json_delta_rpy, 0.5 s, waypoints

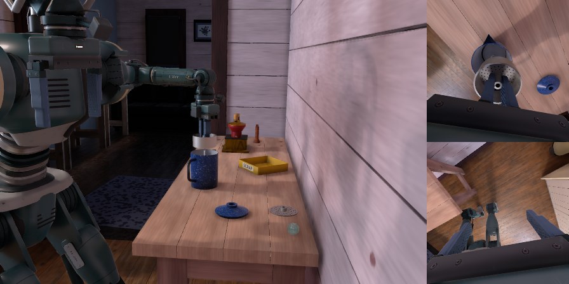R 331 -252 364, 0 0 -100, 0 -100 0, 110. L 244 506 178, 0 0 -100, 84 -54 1, 13. Base. Camera 790 -777 460, -36 91 -21, 93 37 1

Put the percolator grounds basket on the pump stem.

{"right": {"position": {"x": 0.1, "y": 0.0, "z": 0.1}}, "left": {"position": {"x": -9.3, "y": 18.2, "z": -6.7}, "rotation": {"roll": 0.3, "pitch": 0.1, "yaw": 0.0}, "grip": 0.00}, "base": {"forward": -0.1, "left": 0.1, "turn_left": 0.0}}
